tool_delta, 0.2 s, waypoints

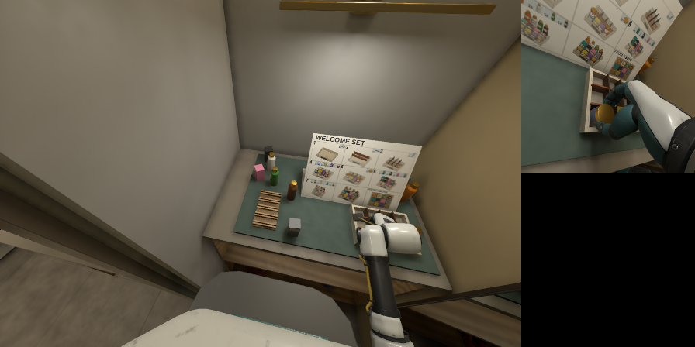R 410 642 271, 1 100 1, 57 -2 82, 35, tips 17 20 124, 24 70 125, 6 70 124, -11 43 56, -22 42 51. Base. Camera 719, 0 75 66, 100 0 0

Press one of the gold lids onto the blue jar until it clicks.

R501497502502501501486t501522495i499490498m499491499r500500500l501500500 B500500500
